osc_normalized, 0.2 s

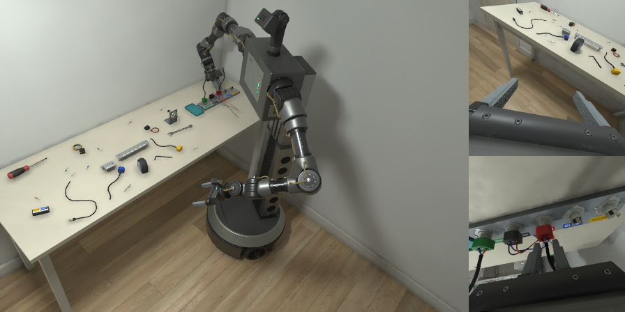R 112 -566 78, -32 55 -77, -86 -51 0, 23. L 467 371 122, 68 -47 -55, -55 -83 3, 110. Base. Camera 790 1438 1404, -29 -68 -67, -95 29 12

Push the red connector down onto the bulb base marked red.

[0.001, -0.001, -0.014, 0.000, 0.000, 0.000, 0.58, 0.000, 0.000, 0.000, 0.000, 0.000, 0.000, -1.00, 0.000, 0.000, 0.000]
